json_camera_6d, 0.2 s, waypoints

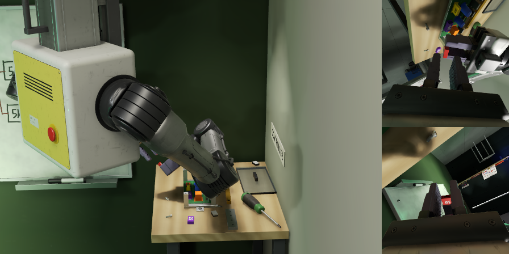R -76 133 1936, -76 64 8, -12 -1 -99, 19. L -126 87 1941, 63 77 -8, 76 -64 -8, 20. Base. Camera 884, -2 -94 -34
{"right": {"position": [-0.076, 0.133, 1.936], "rotation": [0.634, 0.768, -0.084, -0.115, -0.013, -0.993], "gripper": 0.019}, "left": {"position": [-0.126, 0.087, 1.941], "rotation": [0.113, 0.012, 0.994, 0.765, -0.639, -0.079], "gripper": 0.020}, "base": [0.000, 0.000, 0.000]}

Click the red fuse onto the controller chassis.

{"right": {"position": [-0.076, 0.133, 1.936], "rotation": [0.636, 0.767, -0.085, -0.116, -0.014, -0.993], "gripper": 0.013}, "left": {"position": [-0.122, 0.092, 1.940], "rotation": [0.111, 0.014, 0.994, 0.766, -0.638, -0.077], "gripper": 0.020}, "base": [0.000, 0.000, 0.000]}
